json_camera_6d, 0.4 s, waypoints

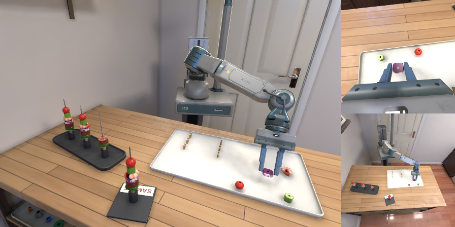R 307 176 612, -25 96 -14, -92 -19 35, 32. Camera 471, 3 -91 -42
{"arm": {"position": [0.307, 0.176, 0.612], "rotation": [-0.305, -0.213, -0.928, -0.919, -0.189, 0.345], "gripper": 0.032}}

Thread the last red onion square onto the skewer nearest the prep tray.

{"arm": {"position": [0.218, 0.120, 0.608], "rotation": [-0.399, -0.236, -0.886, -0.861, -0.237, 0.451], "gripper": 0.031}}
